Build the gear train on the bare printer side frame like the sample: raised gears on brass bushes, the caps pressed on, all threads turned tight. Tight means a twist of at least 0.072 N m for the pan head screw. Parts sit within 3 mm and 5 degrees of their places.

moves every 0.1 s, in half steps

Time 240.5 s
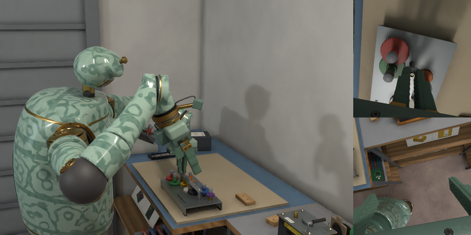C514 R510593502538591514534500406110e456578441 L508649628500600500593500536008e481592695

L500502500500414500507
L500502500500396500500
L498500499500396500500
L498500499498394499500
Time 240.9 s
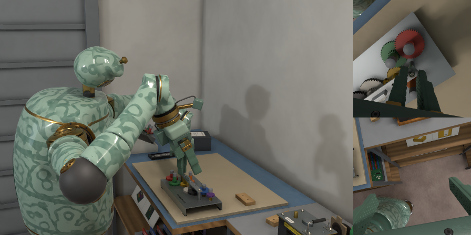C514 R510593502538591514534500406110e456578441 L508649628500600500542500591015e481589695

L500500500501394498500
L500500500501396498500
L500500500500394500500
L500500500498394499500
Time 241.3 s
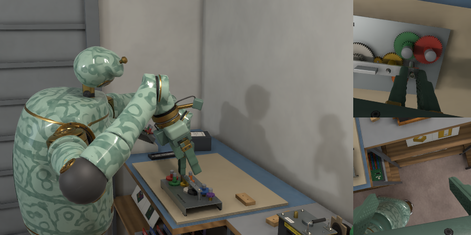C514 R510593502538591514534500406110e456578441 L508649628500600500466500594014e481586695

L500500500500396500500
L500500500500394500500e502476496
L498500499500394500500
L500500500500394500500
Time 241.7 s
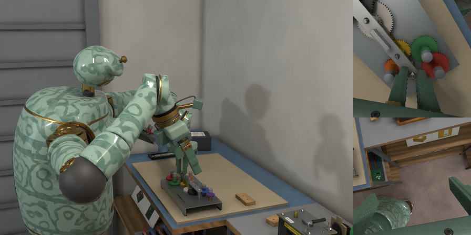C514 R510593502538591514534500406110e456578441 L508649628500600501410500543014e482581694

L500500500500396500500
L500500500500394500500
L500500500500396500500
L500500500498396499500
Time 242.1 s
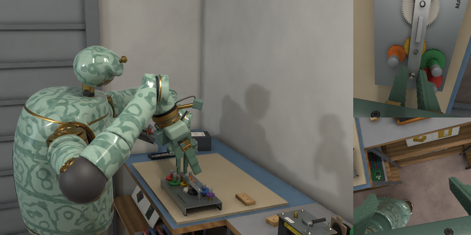C514 R510593502538591514534500406110e456578441 L508649628500600500405500467015e482578693

L500500500498394499500
L500500500500394500500
L498500499500396500500
L498500499500394500500e503472490
